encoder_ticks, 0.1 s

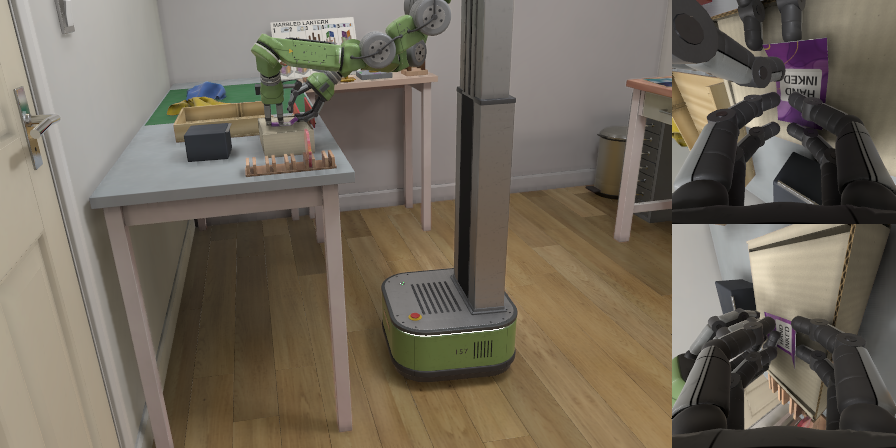R joints -44 -24 42 84 127 73 22, 508 52 994, 77 9 -64, -63 -7 -77, 15, tips 18 -16 147, 18 16 147, -18 20 148, -18 -16 147. L joints 0 9 40 50 71 -120 -43, 573 70 982, 2 -50 -86, -1 86 -50, 7, tips 19 12 145, 18 -12 147, -18 -12 147, -18 11 146. Torso joints 843. Base. Camera 501 1908 1357, -5 -93 -38, -100 8 -6
1545,1778,2526,3000,3498,2881,2300,15,18,-16,147,18,16,147,-18,20,148,-18,-16,147,2046,2156,2509,2617,2861,679,1557,7,19,12,145,18,-12,147,-18,-12,147,-18,11,146,843,0,0,2048

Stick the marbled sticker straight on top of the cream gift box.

1540,1767,2530,3010,3498,2888,2297,15,18,-16,147,18,16,147,-18,14,146,-18,-16,147,2046,2159,2499,2612,2858,684,1548,23,18,28,150,18,-12,147,-18,-12,147,-18,13,146,843,0,0,2048
